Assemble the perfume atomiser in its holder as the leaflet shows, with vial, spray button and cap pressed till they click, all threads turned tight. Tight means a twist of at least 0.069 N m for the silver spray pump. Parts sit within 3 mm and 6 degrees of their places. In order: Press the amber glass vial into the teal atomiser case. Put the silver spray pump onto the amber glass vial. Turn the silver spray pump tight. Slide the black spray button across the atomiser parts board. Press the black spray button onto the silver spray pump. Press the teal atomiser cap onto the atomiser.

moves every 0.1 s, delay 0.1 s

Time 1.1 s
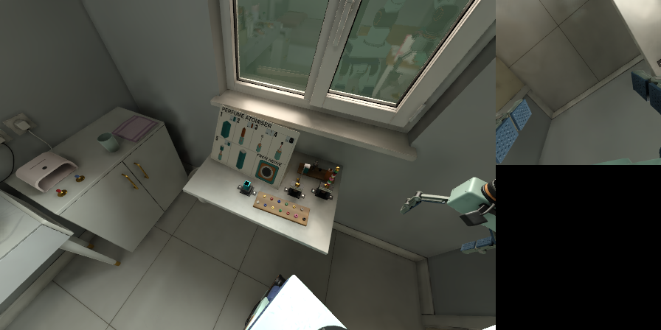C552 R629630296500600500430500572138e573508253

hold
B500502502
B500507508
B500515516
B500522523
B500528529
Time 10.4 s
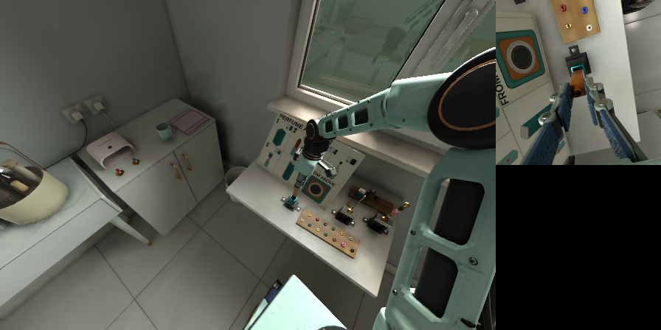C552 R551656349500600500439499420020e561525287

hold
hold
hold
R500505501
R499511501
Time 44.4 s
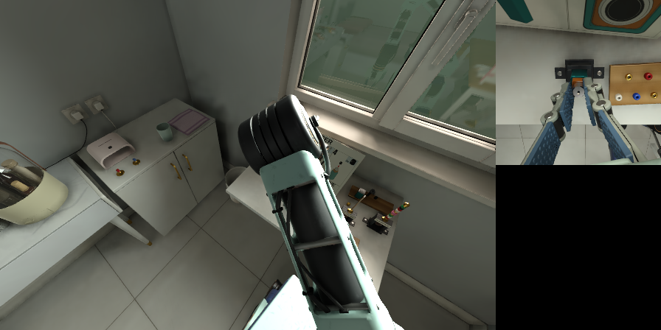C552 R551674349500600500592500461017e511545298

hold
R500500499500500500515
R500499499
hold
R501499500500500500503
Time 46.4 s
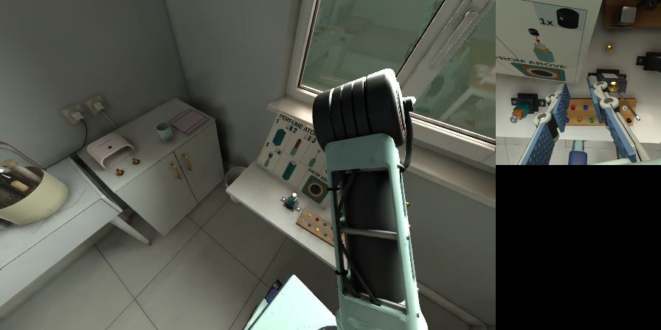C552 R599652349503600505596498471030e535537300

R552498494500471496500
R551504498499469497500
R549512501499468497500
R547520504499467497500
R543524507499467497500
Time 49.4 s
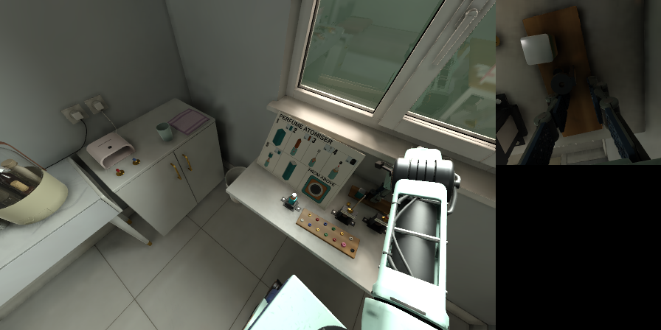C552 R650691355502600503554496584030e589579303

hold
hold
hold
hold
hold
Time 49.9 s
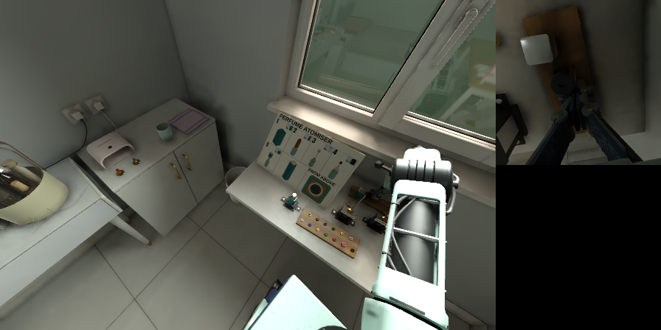C552 R650691355502600502554497584000e589580303

R500499500
R500497500
R500494500
R501489499
R501485498
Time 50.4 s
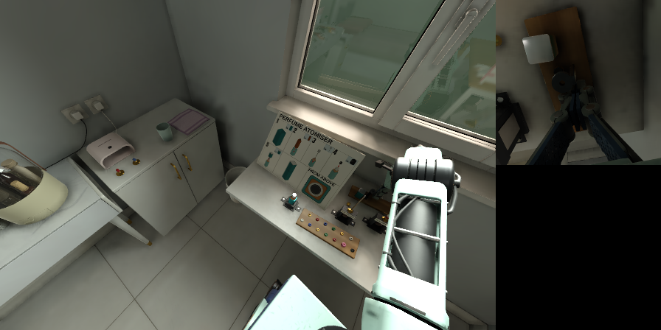C552 R650688355502600502554497584000e588577303

R501486498
R501489498
R500494498
hold
hold
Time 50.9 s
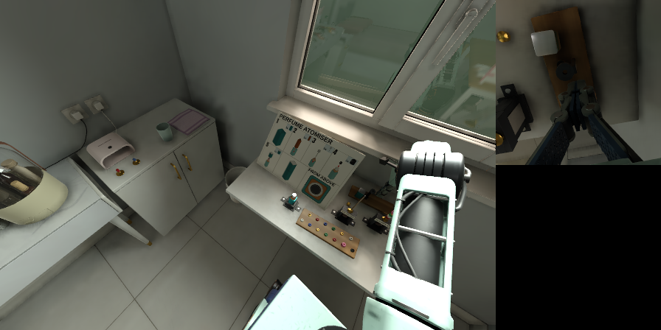C552 R650683354502600502554497584000e588573303

hold
R499502499501505502520
R496503497502510503500
R495505495502514504500e499500501
R494505496502516505500e501501500
R493506496502517505500
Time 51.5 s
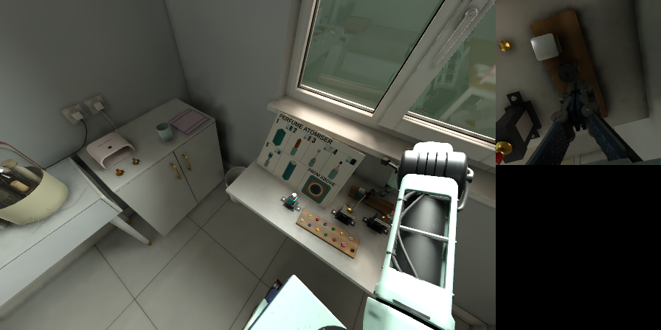C552 R649685353498600505567498574000e588573303

R494505496502517504500
R493505497503516503500
R493505497503515503500
R493505498503515503500
R494504499504515502500
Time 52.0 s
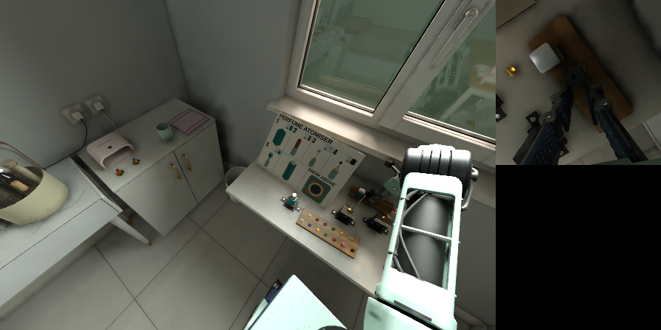C552 R645688351494599511585500553020e588570302

R495504500503513501500
R496503500502510501500
R497502501502508501500
R498501501502506501500
hold
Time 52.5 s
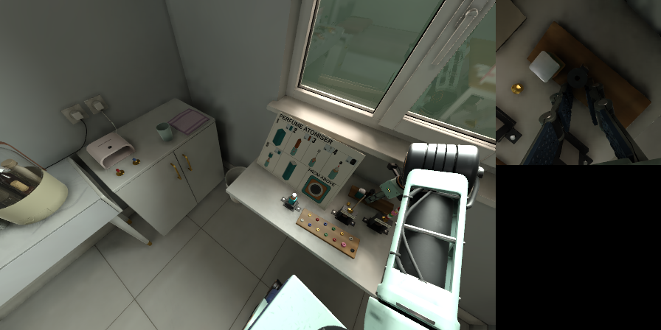C552 R642689351494598518595500531020e587567302

hold
hold
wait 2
R500500499
hold
hold
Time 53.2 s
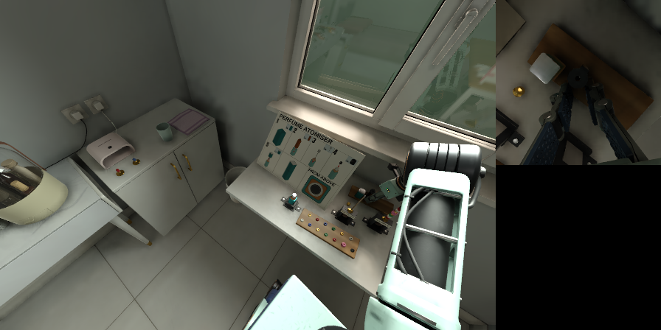C552 R642689351494598518595500530020e587567302

hold
R499502501501505500500
R498503502502509500500
R497502502502509501500
R498501502502508501500
R499501502502506500500
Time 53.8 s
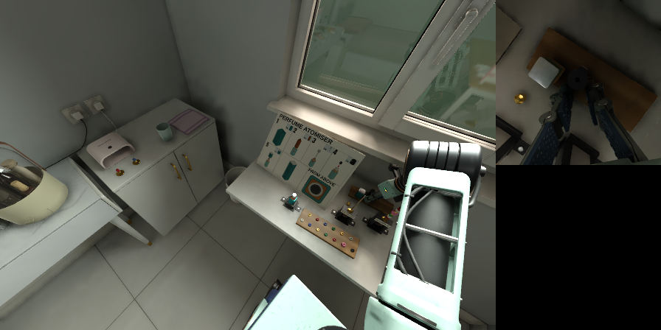C552 R642690351496598521598500520020e586566302

R499501501501504500500
hold
R500500501500501500500
R500500501500500500480
hold
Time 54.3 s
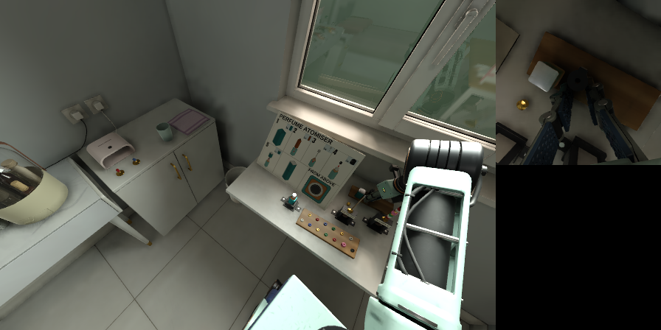C552 R641691352497597523599500513020e586565302

hold
hold
hold
hold
hold
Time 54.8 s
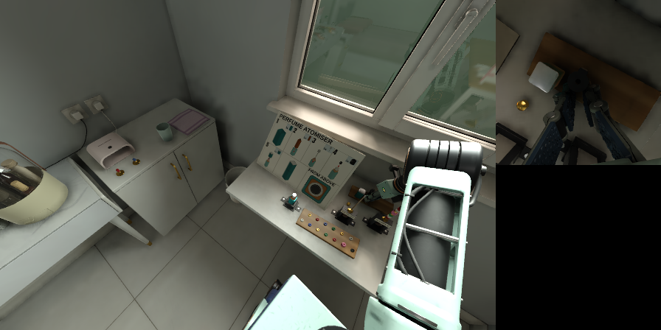C552 R641691352497597523599500514012e586565302

R502498499500495500500
R504497498500490500500
R507497497500486500500
R508498497500484500500
R509498497500483500500
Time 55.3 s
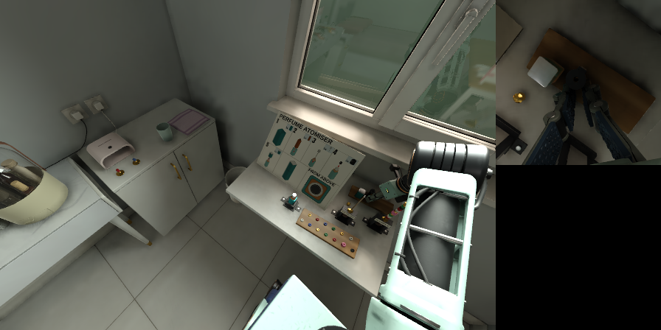C552 R643690351493597522595500530012e590567300

R509499496501483500500
R509500496501483500500
R509500496500484500500
R509500496500485500500
R508501496500485500500
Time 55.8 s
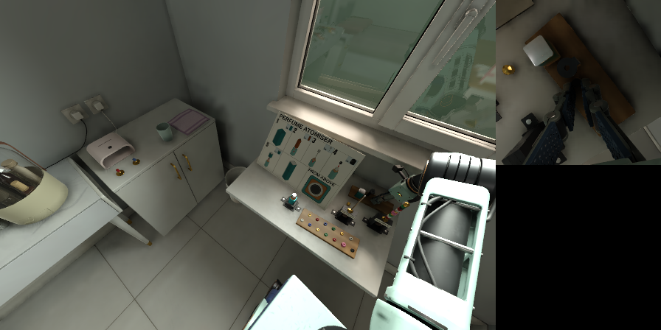C552 R648689349487597519583500556012e596571297

R507502495500486500500
R505502496500488500500
R505501497500491500500
R504502498500494500500
hold
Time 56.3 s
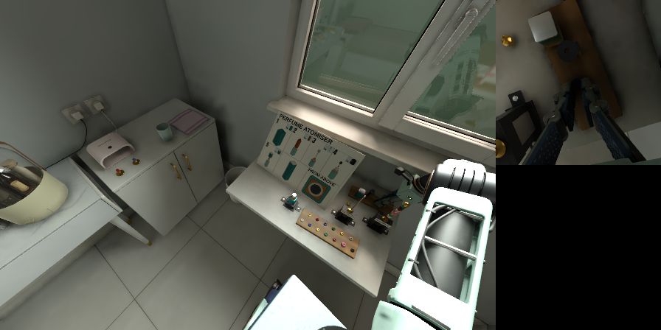C552 R652690347483597516567500574012e600576295

hold
hold
R501501500500498500500
R501502500500497500514
hold
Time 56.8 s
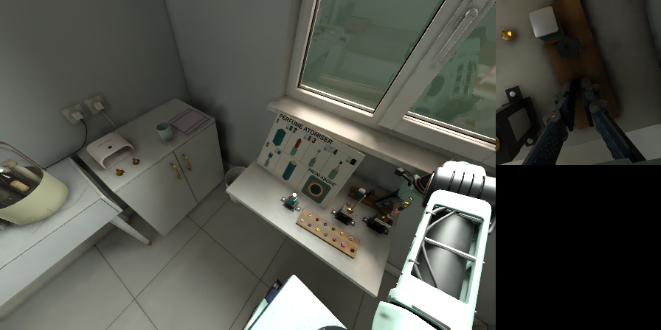C552 R652690347482597515564500577012e601578294

hold
hold
R500500500499500499500
R497500502495499494500
R494500505492498489500
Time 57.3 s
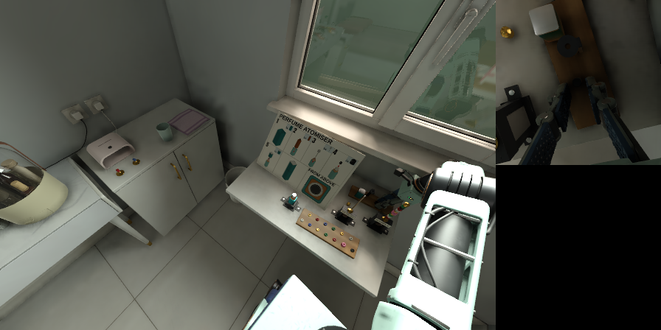C552 R652691347483598513563500577026e601578295

R492500507491498488500e468497523
R495500506491498489500
R497501503
R499500501498499498500
hold
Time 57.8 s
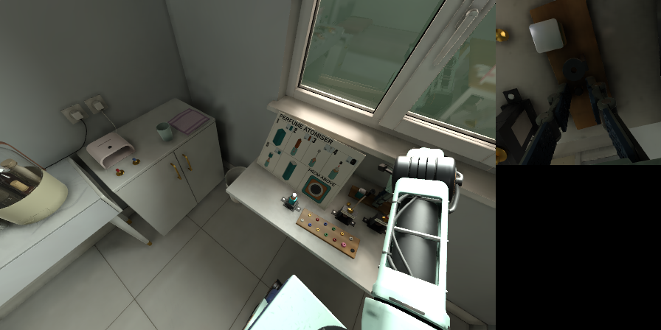C552 R650691349500600500561500580026e588577303

hold
R500501500500500500474
hold
R500500500
hold
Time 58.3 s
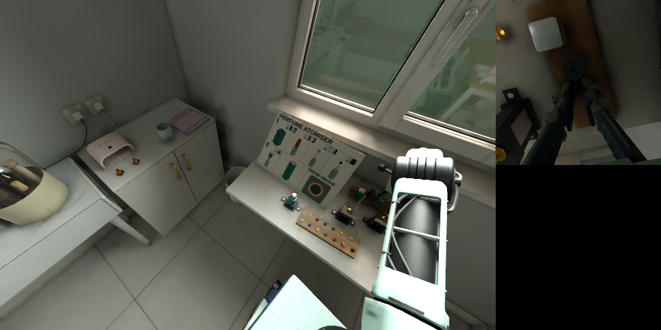C552 R650691349500600500560500580012e588578303

hold
hold
hold
R500498500
R500495500
R500491500
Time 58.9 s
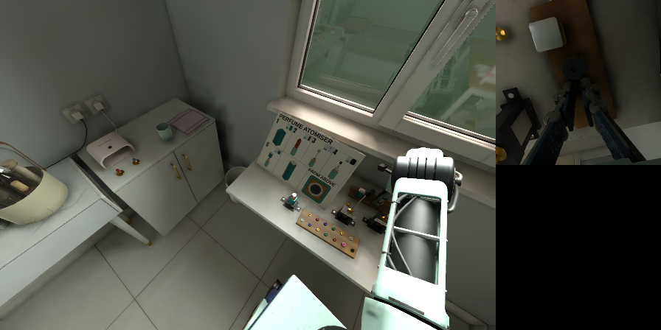C552 R650691349500600500560500580011e588577303

R500487500
R500485500
R499486500
R500492500
R500497500
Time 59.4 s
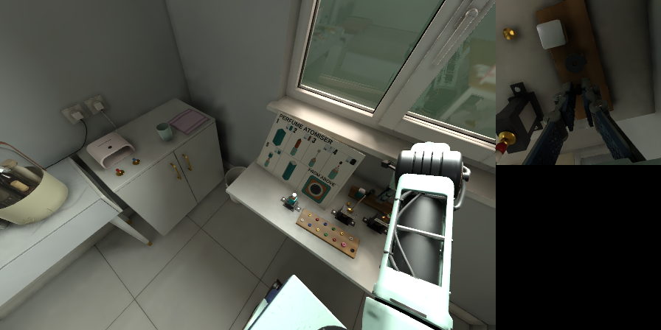C552 R650684349500600500560500580011e587572303

hold
hold
R500492500
R499484500
R498477500500499500500
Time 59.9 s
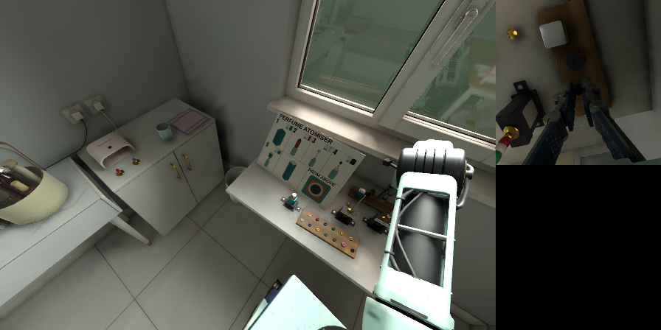C552 R650681349500600500560500580011e587571303

R497473500
R493463500500497500500
R487455499500496500500
R478452499499495500500
R469456499499494500500
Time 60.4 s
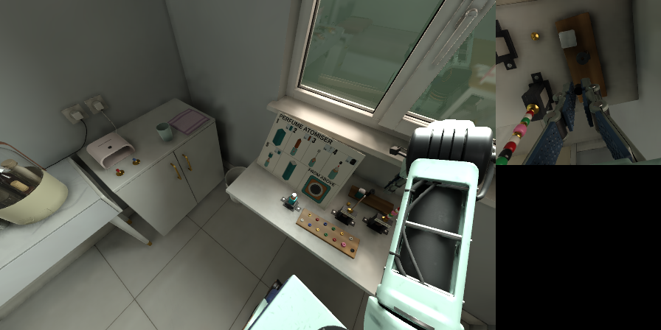C552 R645662349500600501556499583011e582557301

R460464498499493501500
R454473497499493501500
R450483498499493501500
R446490499499493501500e463476494
R445497499499493500500
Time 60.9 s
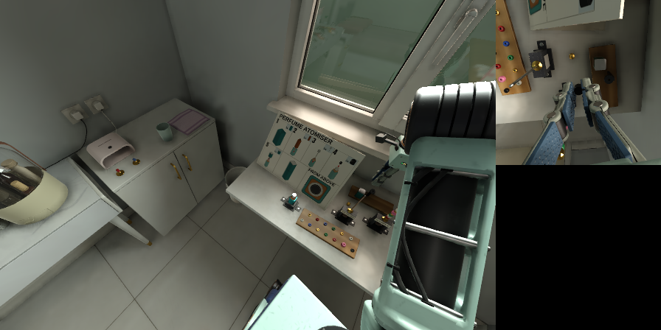C552 R621646348500600501545499589011e565536297

R444502499499493500500
R445507499499493501500
R445509500499492501500
R447510501500493500500
R446511501500493500500
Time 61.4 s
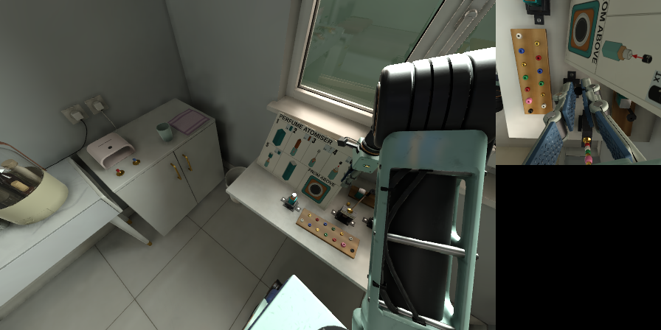C552 R591649348500600500532500595011e547528293

R446511501500494501500
R446510502500494501500
R447511502500494500500
R451512502500495500500
R459515502
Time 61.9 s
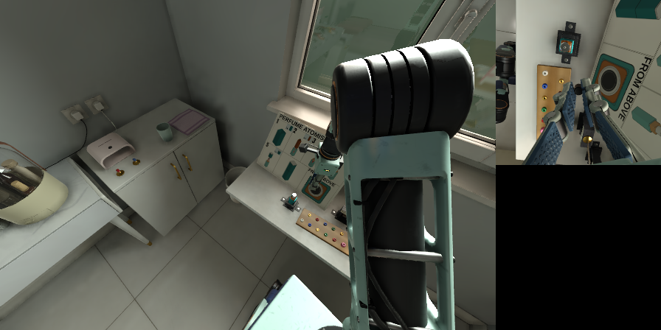C552 R562655349500600500521500598011e533526290

R470516502500499501500
R482515501500499501500
R493511500
R499506500
hold
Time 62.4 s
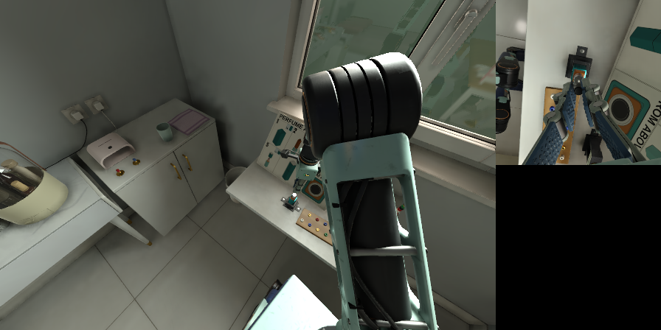C552 R550662349500600500519500598011e527529292

hold
hold
R500505500
R500510500
R500512500
R500512500
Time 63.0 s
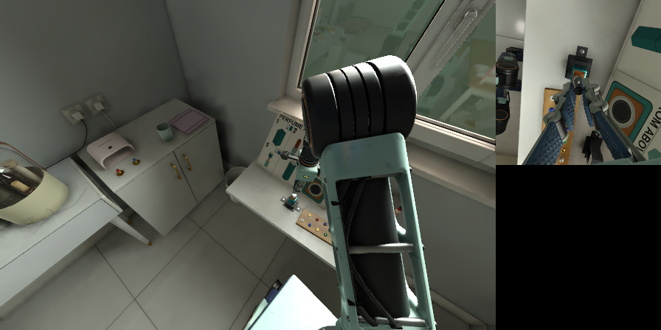C552 R551664349500600500519500598011e527530293

R500510500
R500508500
R500505500
R500504500
hold
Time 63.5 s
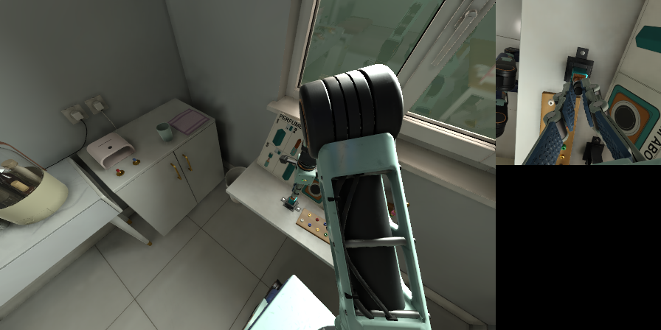C552 R550669349500600500519500598011e527533296

R500502500
hold
hold
R500504500
R500507500
R500509500
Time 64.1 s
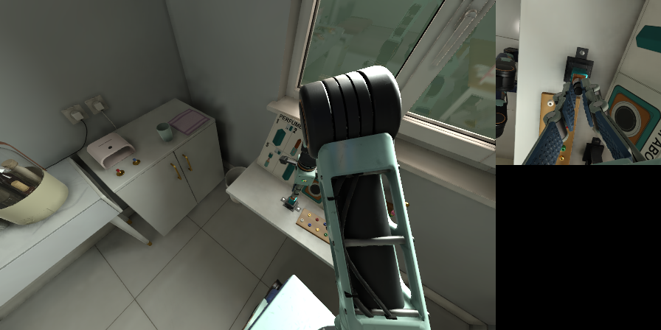C551 R551670350500600500519500598011e528534296

R500509500
hold
hold
R500508500
R500509500
hold
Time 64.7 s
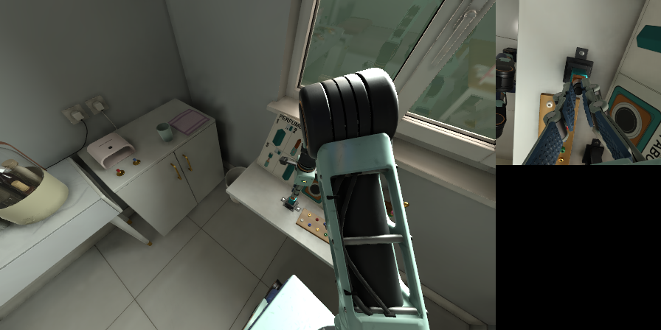C551 R551671350500600500519500598011e528535297

hold
R499505500
R499501499499500500532
R500500500
hold
R500500500
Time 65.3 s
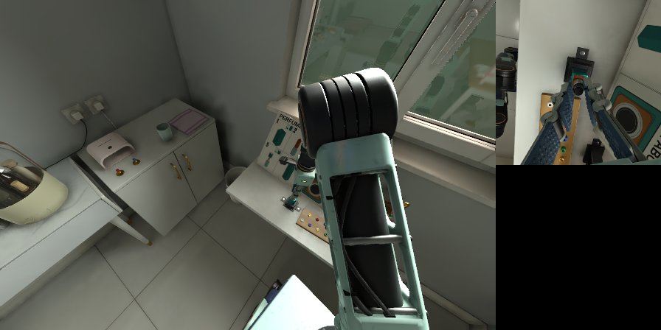C552 R551671349500600499519501598023e528534297

hold
hold
R500499500
R500495500
R501490500
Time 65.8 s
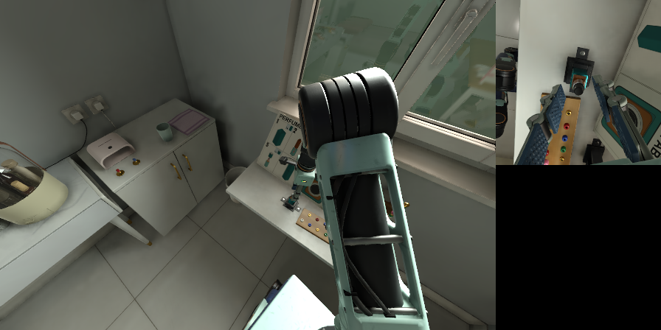C552 R550670349500600500519500598044e528534296

R505484500
R511479499500502500500
R524477499500504500500e506490492
R537479499500505500500
R544479498500506500500
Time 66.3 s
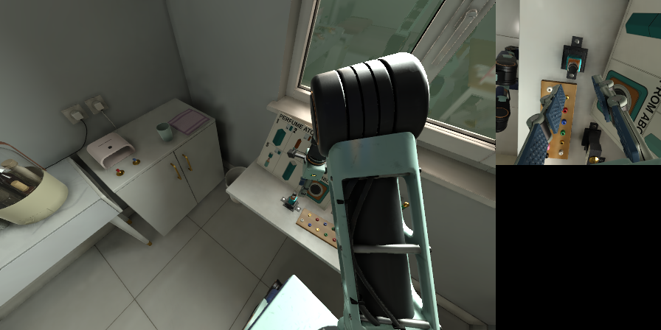C552 R558660349500600500522500597044e529529293

R548478497500507500500
R548476496500508500500
R549475495500508500500
R548474496500509500500
R548474497500509499500
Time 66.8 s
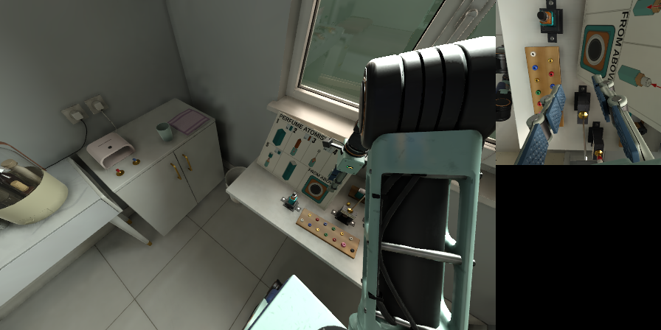C552 R584647347499600501536500593044e540525290

R549478499499509499500
R551483502499509500500
R552494508500509500500
R550505513500509500500
R544519516500508500500
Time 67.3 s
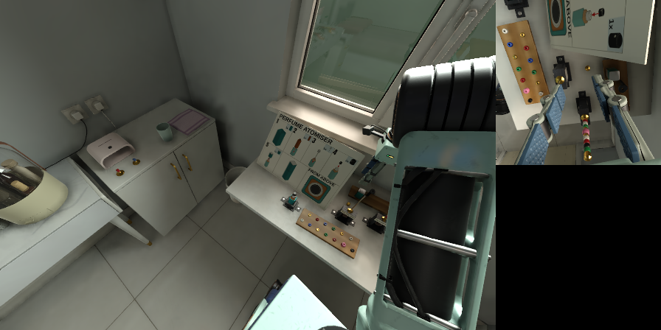C551 R614640350499600499553501585044e557532295

R540530518501508499500
R531539517501507499500
R524545514501506499500
R517549511
R512549508501502499500e512537512
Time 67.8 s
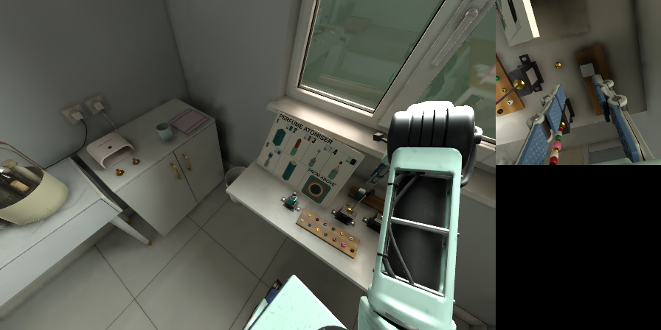C552 R631661357499600499563501578044e571554304

R506540506
R502531503
R500523502
R500519501
R501511500
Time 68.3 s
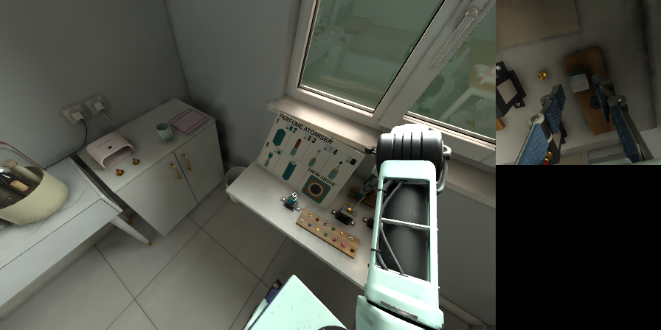C552 R632677359500600500563501577044e574564307

hold
hold
hold
R499505500
R500510500500499500500
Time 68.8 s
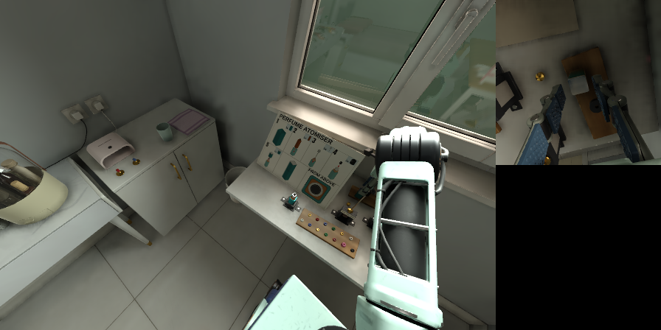C552 R633678359500600500563500577044e575566308

R500512500
R500511500
R500509501
R500508500
R500506500
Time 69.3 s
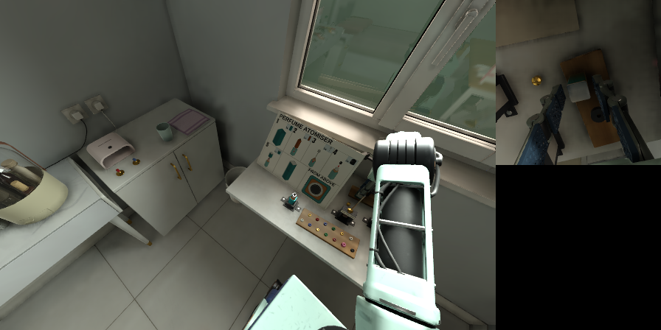C552 R632685359500600500563500578044e576570308

R500504500
hold
hold
R500500500500500500460
R500500500500500500460
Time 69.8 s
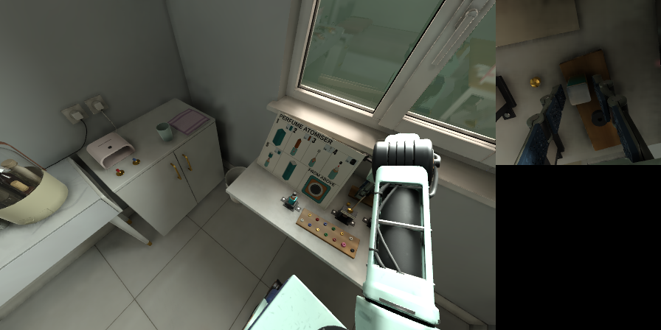C552 R632686359500600500563500578043e576571308

R500500500500500500460
R500500500500500500465
hold
hold
R500498500
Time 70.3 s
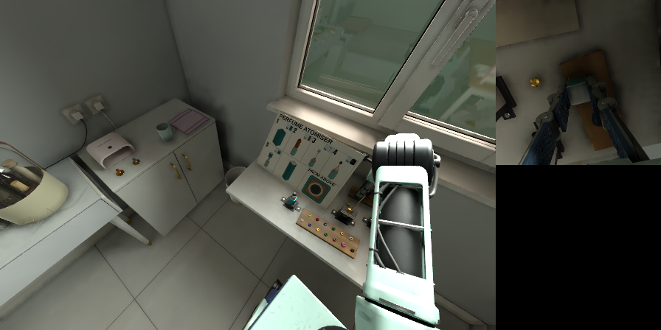C552 R632686359500600500563500578026e576571308

R500492500
R500485500
R500482500
R500485499
R500491500
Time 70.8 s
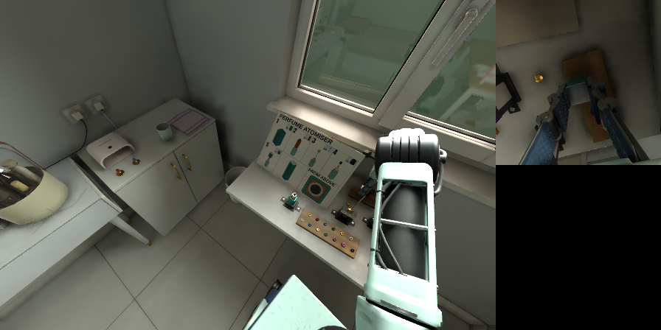C552 R632680359500600500563500578026e575567308

hold
hold
hold
R500491500
R500482499
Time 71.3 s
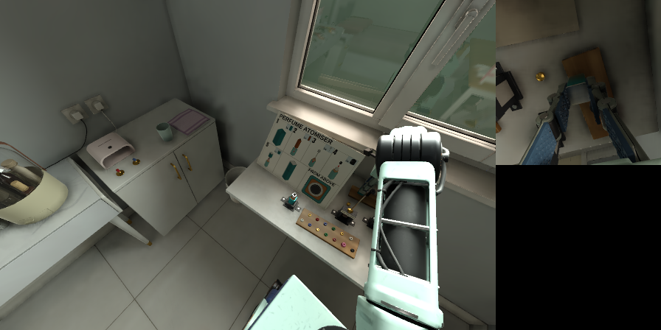C552 R632678359500600500563500578026e575566307

R499476499
R498473499
R496462498
R492452495
R487449492e481465490
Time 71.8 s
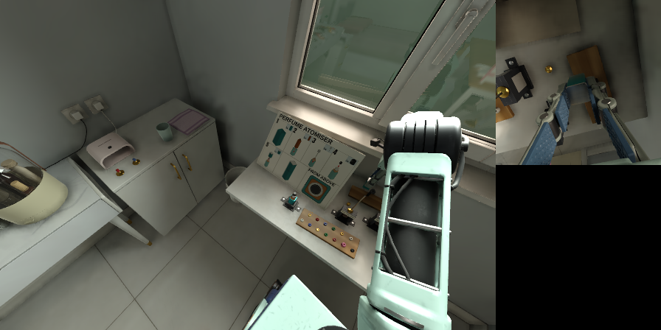C552 R631661358500600500563499578026e572556305

R480454489499499501500e477466489
R471464486
R463476482
R455489483
R448497485
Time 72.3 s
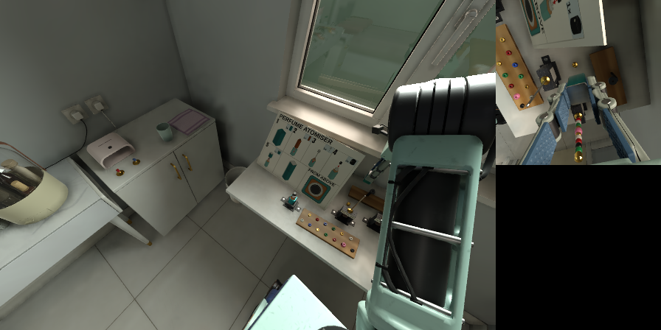C552 R616641351500600501562499578026e559536298

R445503491499499500500
R445504497
R444506501
R444507503
R444508504
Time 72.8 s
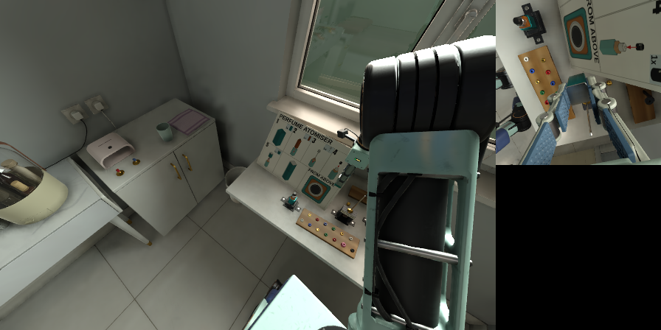C552 R583644348501600500561500579026e538525290

R445509504500499501500
R446512503
R449514502
R458517500e477507500
R469519500
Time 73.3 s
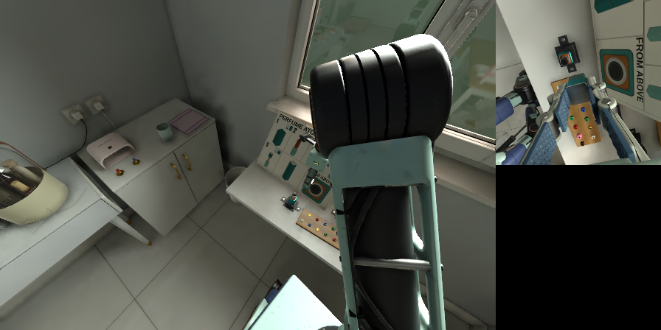C552 R557649350500600500561500580026e527525288

R483517500
R493512500
R498506500
hold
hold
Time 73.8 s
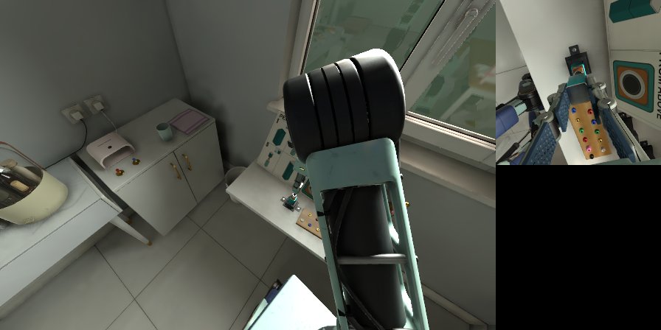C552 R551656349500600500561500580026e522528289

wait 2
R501504500
R501509500500499500500
R500511500
R500512500
R500514500
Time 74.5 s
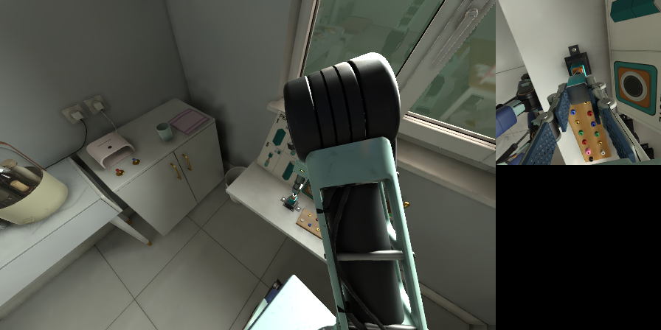C552 R551659349500600500560500580026e522529291

R500514500
R500513500
R500511500
R500509500
R500507500
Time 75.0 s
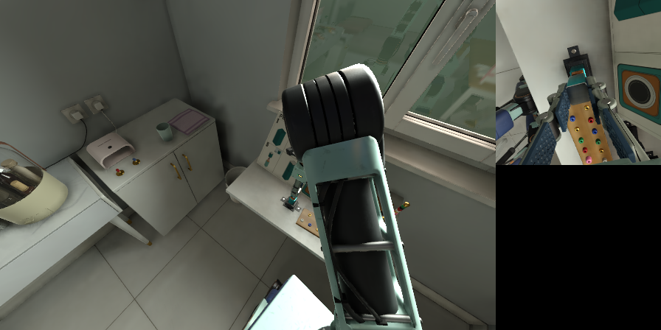C552 R551666349500600500560500580026e523533294

R500506500
R500505500
R500505500
R500504500
hold
